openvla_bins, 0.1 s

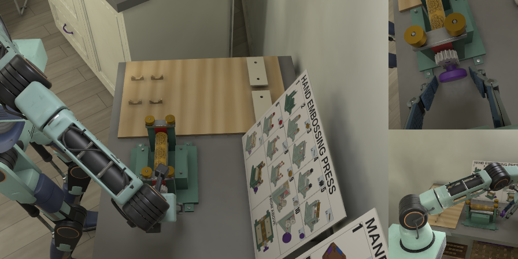R -85 197 1130, 2 19 98, 100 -3 -1, 72. Base. Camera 1046, -3 -65 -76

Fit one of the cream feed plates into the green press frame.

128 127 121 128 128 128 133 128 128 128
